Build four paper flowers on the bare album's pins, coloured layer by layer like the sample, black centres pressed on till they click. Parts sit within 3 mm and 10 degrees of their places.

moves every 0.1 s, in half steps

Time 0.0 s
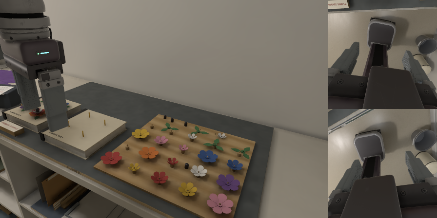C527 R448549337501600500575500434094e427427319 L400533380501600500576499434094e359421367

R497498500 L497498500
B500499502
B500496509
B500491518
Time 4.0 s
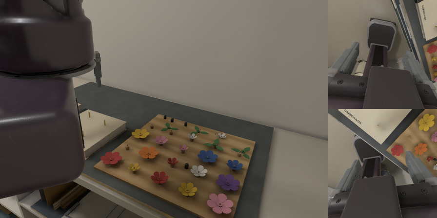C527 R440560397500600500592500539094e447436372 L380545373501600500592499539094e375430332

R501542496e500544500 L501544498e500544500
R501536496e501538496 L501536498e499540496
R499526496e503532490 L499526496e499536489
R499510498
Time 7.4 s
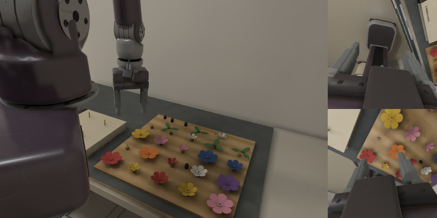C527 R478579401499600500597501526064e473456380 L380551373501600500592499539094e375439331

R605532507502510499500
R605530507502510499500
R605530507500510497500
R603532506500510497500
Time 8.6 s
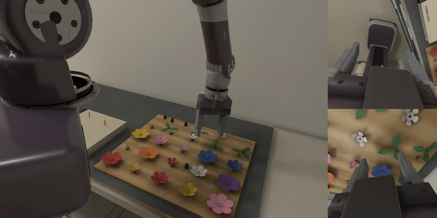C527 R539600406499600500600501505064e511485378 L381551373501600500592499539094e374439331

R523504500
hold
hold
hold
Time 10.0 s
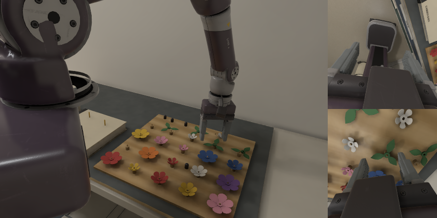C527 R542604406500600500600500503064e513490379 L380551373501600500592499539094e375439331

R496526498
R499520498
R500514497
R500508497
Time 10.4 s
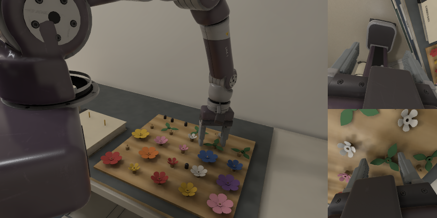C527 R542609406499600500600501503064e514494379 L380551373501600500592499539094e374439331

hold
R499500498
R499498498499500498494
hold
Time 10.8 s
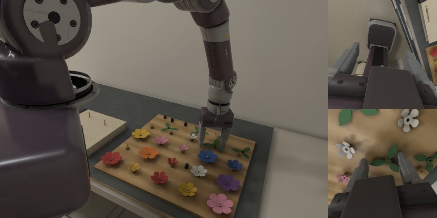C527 R542610406500600500600500503058e514495380 L380551373501600500592499539094e374439331

hold
hold
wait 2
R498496497503500500497
R498498497503500500509
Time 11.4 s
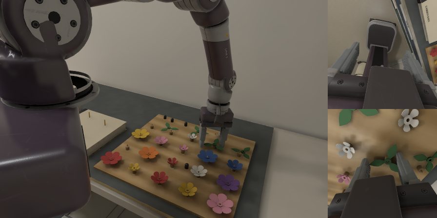C527 R542610406500600500600500503058e513495379 L380551373501600500592499539094e374439331

R499498498500500500500
hold
hold
hold
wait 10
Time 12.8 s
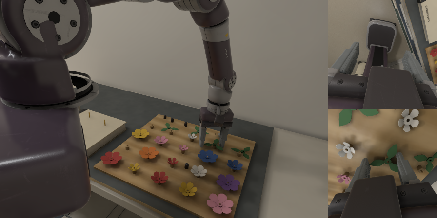C527 R542610406500600500600500503058e513495380 L380551373501600500592499539094e374439331

R500480497500500500508
R498462497500502500500
R492440499500508500500
R480428503500516500500
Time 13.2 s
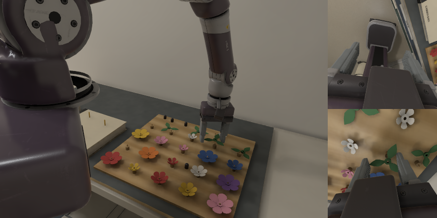C527 R541603406500600500600500501058e512488379 L380551373501600500592499539094e375439331

R447436510500526500500
R415456518498532501500
R396476522498534501500
R390490525498536501500
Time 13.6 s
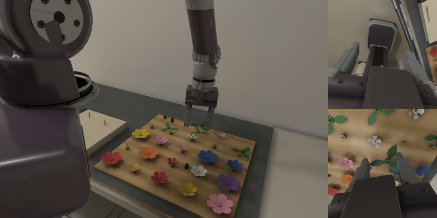C527 R526593410501600500598499479058e503477382 L380551373501600500592499539094e375439331

R390498525501536502500
R390500525501534502500
R390498525501534502500
R390498525500534500500
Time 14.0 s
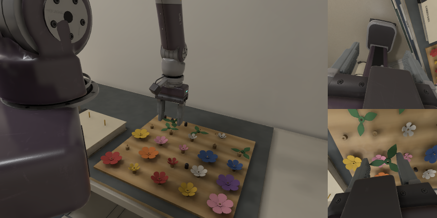C527 R504593416501600500589499455058e489473388 L380551373501600500592499539094e375439331

R389498523500536500500
R389498523501536502500
R389500523500536503500
R390500525500536503500
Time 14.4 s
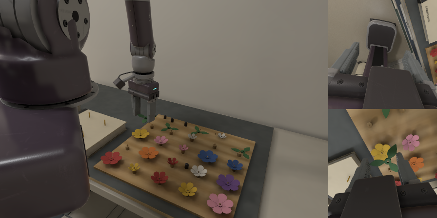C527 R481593421501600500575499434058e473472393 L380551373501600500592499539094e375439331

R391502526501534502500
R392504523501534502500
R398508521500536500500
R409512520500534500500
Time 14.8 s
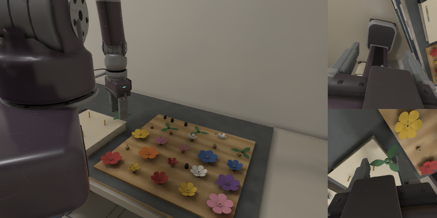C527 R459594426501600500556499417058e458474396 L380551373501600500592499539094e375439331

R433512514501528502500
R455508510501522502500
R475504504501514502500
hold
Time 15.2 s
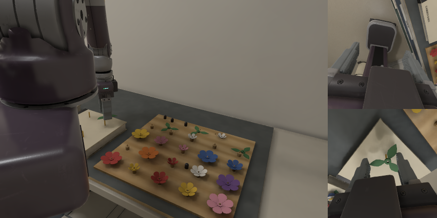C527 R448597429500600500541500409058e451477397 L380551373501600500592499539094e375439331

hold
hold
R497502500
R494504499
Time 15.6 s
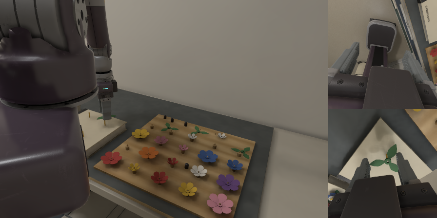C527 R448597429500600500541500409058e451477397 L380551373501600500592499539094e375439331

R493506498
R494508495
R495508496
R498506497
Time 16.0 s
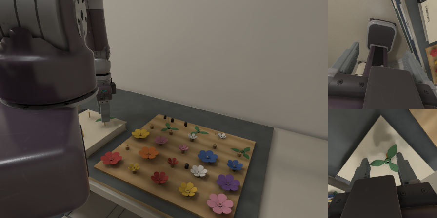C527 R447599429500600500541500409058e450479398 L380551373501600500592499539094e375439331

R499504498
R499504498
R499504498
R500506497
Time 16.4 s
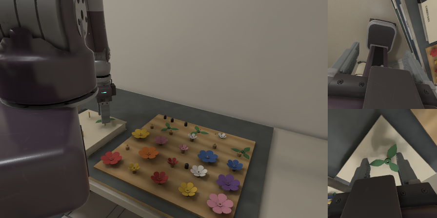C527 R447600429500600500541500409058e450480398 L380551373501600500592499539094e375439331

R499510496
R500514497
R499516498
R499514498
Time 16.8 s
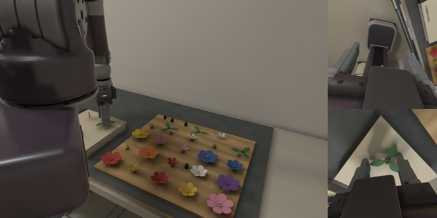C527 R447603429500600500541500409058e450483399 L380551373501600500592499539094e375439331

R499512498
R500510497
hold
hold
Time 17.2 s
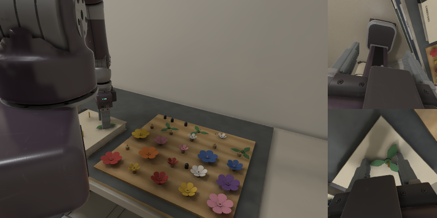C527 R447606429500600500541500409058e450485400 L380551373501600500592499539094e375439331

hold
R499500498500500500510
R499500498500500500506
hold
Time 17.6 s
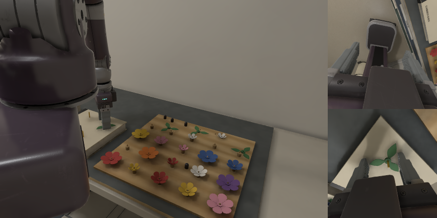C527 R447606429500600500541500409064e450485400 L380551373501600500592499539094e375439331

hold
hold
hold
R498482497
R501460494
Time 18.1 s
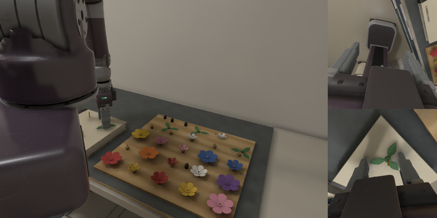C527 R447603429500600500541500409064e450484399 L380551373501600500592499539094e375439331

R511440491
R528432484
R556450471500494500500
R585476459500488500500
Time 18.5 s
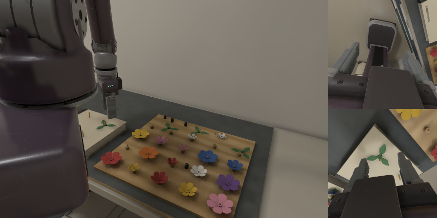C527 R455593425500600501544501410064e455473395 L380551373501600500592499539094e375439331

R598494454499484498500
R600498453499480498500
R600498450499478498500
R599498451500478500500
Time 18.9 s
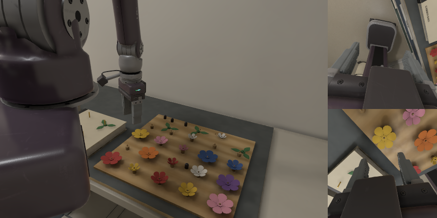C527 R476592415500600500556500417064e469470392 L380551373501600500592499539094e375439331

R600498450500478500500
R602498452499478498500
R602498452499478498500
R602500452499478498500
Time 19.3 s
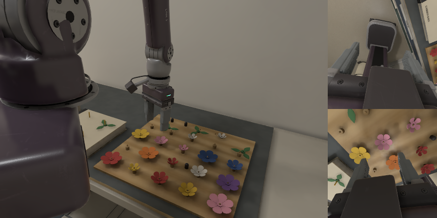C527 R498592406499600500568501427064e485469386 L380551373501600500592499539094e375439331

R602506452500478497500
R600512453500478497500
R598520454500478500500
R596526454500478500500
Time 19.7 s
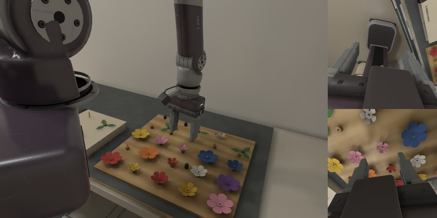C527 R519596396499600500579501439064e501472378 L380551373501600500592499539094e375439331

R588528457500478497500
R577524463500478497500
R561520471500482497500
R540514479499486498500
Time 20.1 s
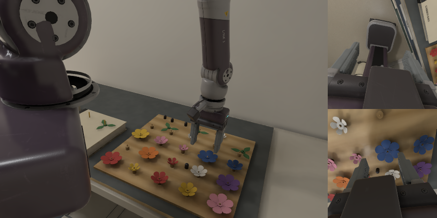C527 R533601390499600500587501450064e511479372 L381551373501600500592499539094e374439331

R520506487499492498500
hold
hold
hold
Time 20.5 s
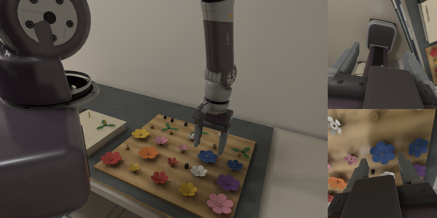C527 R535601389500600500588500452064e513480371 L380551373501600500592499539094e374439331

R500510500
R501520502
R500524500
R502522499
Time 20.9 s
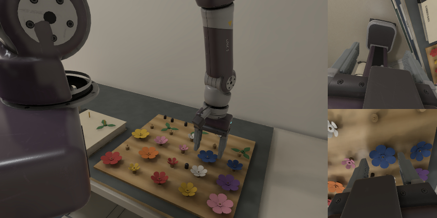C527 R535605389500600499588500452064e514483372 L381551373501600500592499539094e375439331

R500520497
R499516498
R499512498
R499508498
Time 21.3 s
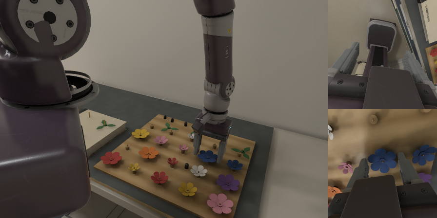C527 R536609389500600500588500452064e515487372 L380551373501600500592499539094e374439331

hold
hold
R499498498502500499495
hold
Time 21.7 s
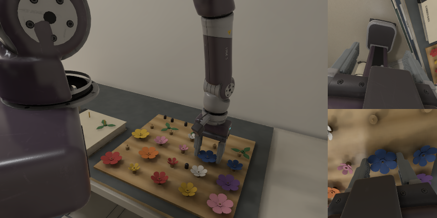C527 R536609389500600500588500452059e515488372 L380551373501600500592499539094e375439331

hold
hold
R499498498500500500497
R499498498500500500496
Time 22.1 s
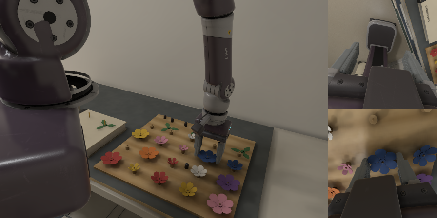C527 R536609389500600500588500452057e515488372 L380551373501600500592499539094e375439331

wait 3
R499498498500500500496
R499498498500500500509
hold
hold
R499498498500500500509
R499498498500500500509
R499498498500500500509
hold
R499498498500500500509
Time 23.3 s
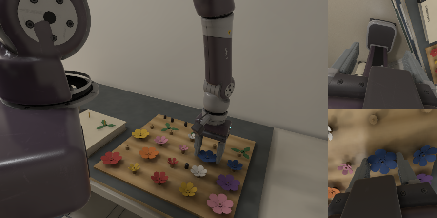C527 R536609389500600500588500452057e515488373 L380551373501600500592499539094e375439331

R499490498
R498474497
R494452499500498500500
R488432501500496500500
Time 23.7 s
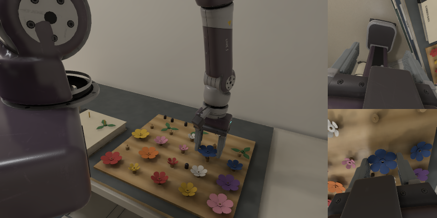C527 R535603389500600500588500453057e514483372 L381551373501600500592499539094e375439331

R466430511500492500500
R434446526500490500500
R411468536498488501500
R401486542500488503500
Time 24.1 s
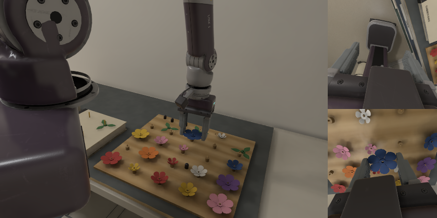C527 R521593395501600499592499460057e504472375 L380551373501600500592499539094e375439331

R398496541501488502500
R395500541501488502500e438492548 Le500502500
R397498540501488502500
R398498541501488502500
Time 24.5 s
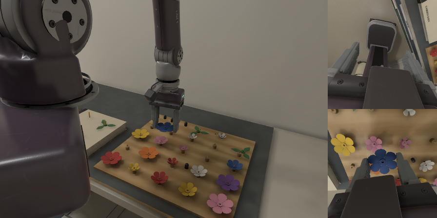C527 R500593404501600500595499468057e491470384 L380551373501600500592499539094e375440331

R396500543501488502500
R395500541501488502500
R398500541501488502500
R396498543500488500500
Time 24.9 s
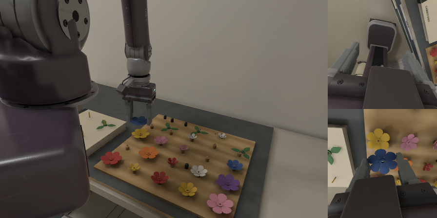C527 R478593413501600500597499476057e475470391 L380551373501600500592499539094e375440330

R396500543498488501500
R396504543500488503500
R402508540501488502500
R411512536501488502500
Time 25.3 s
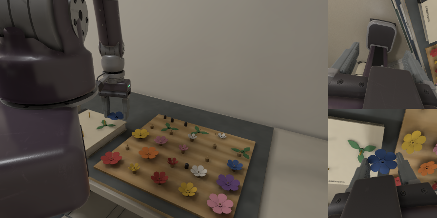C527 R458594422501600499599499485057e459472395 L380551373501600500592499539094e375439330

R426514529501488502500
R445512520501490502500
R466506511501494502500
R485502504
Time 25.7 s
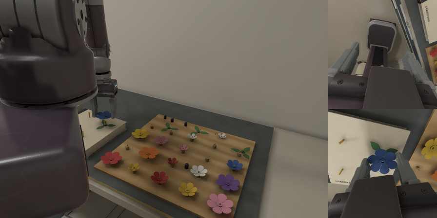C527 R448597426500600500600500491057e451476397 L380551373501600500592499539094e375439330

hold
hold
hold
hold
R499502498
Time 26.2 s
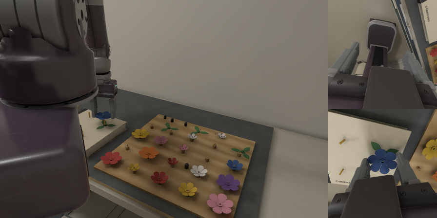C527 R448597426500600500600500491057e451476397 L380551373501600500592499539094e375439330

R499506498
R500508500
R500508500
R500508497
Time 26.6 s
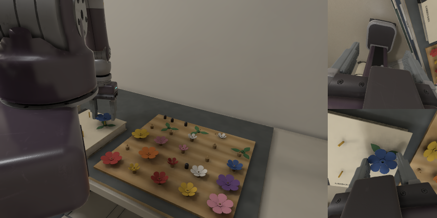C527 R448599427500600500600500491057e451478398 L380551373501600500592499539094e375439330

R499508496
R499510496
R499512498
R499512498
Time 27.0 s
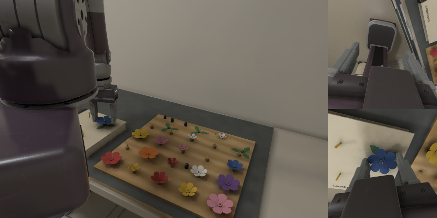C527 R448602426500600500600500491057e450480398 L380551373501600500592499539094e375439330

R499512498
R500510497
R500508497
hold
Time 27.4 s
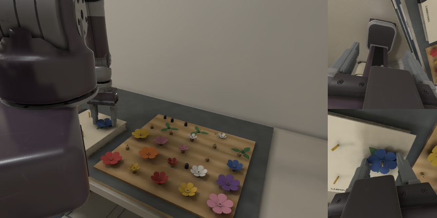C527 R448604426500600500600500491057e450483399 L380551373501600500592499539094e375439330

R499500498
hold
hold
R500498497500500500510
R500498497500500500507
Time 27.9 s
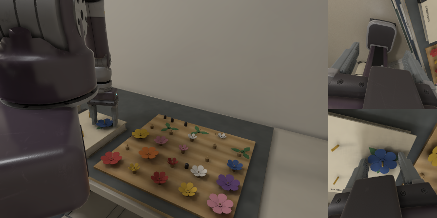C527 R448604426500600500600500491066e450483399 L380551373501600500592499539094e375439330

hold
hold
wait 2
R498480497
R500460497
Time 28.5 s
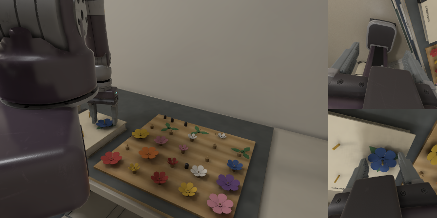C527 R448602426500600500600500491064e450482399 L380551373501600500592499539094e375439330

R513444487
R530440477500498500486
R554458458500494500500
R575482444500490500500
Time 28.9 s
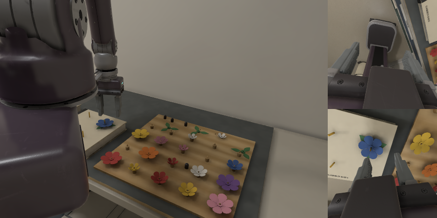C527 R456592420500600500600500494050e455471394 L380551373501600500592499539094e375439330

R587496435500486500500
R589498436500480500500
R588498434499478498500
R585498434499478498500
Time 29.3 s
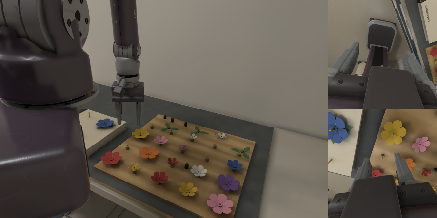C527 R475592408500600500600500507050e469468390 L380551373501600500592499539094e375440330

R588498434499478498500
R588500434500478500500
R588500434500478500500
R588500434499478498500
